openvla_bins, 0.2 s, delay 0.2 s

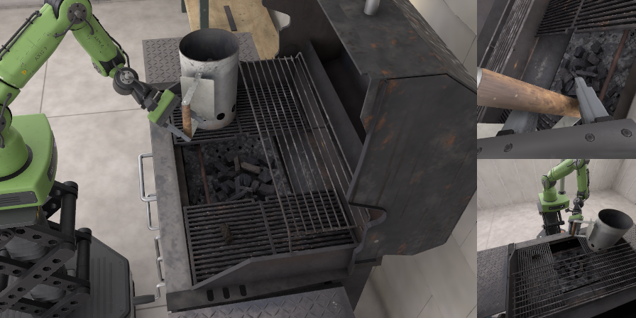R -128 -84 1397, 80 57 19, -57 82 -6, 52. Camera 1888, 3 -69 -72

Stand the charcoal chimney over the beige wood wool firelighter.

128 129 128 123 127 128 250
